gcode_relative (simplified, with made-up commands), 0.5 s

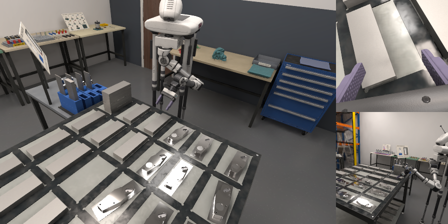R 704 153 89, 64 -30 -71, -43 -90 0, 91. Base. Camera 1751 502 820, -78 -23 -58, -32 94 6

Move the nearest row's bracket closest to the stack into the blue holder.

G91 G1 X0.1 Y0.3 Z0.5
M100 (base) 25.9 27.6 0.0
